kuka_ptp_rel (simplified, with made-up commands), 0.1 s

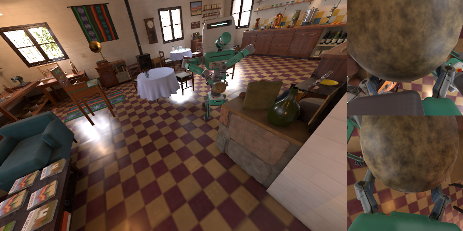R joints 103 34 67 86 121 52 -64, 598 -144 477, 9 48 -87, 96 19 20, 114. L joints 112 -1 62 84 101 64 -147, 541 -37 478, 26 1 -97, -70 -69 -19, 114. Torso joints 165. Base. Camera 1958 -392 1136, -78 -18 -60, -11 98 -15

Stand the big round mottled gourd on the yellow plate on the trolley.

R: PTP_REL {A1 0.00, A2 0.06, A3 0.00, A4 0.05, A5 0.00, A6 -0.01, A7 -0.02}
R: GRIP(108.5)
L: PTP_REL {A1 0.01, A2 -0.06, A3 0.01, A4 -0.03, A5 0.01, A6 0.03, A7 0.02}
L: GRIP(108.4)
SET_base({forward -20.3, left 23.9, turn_left 0.75})
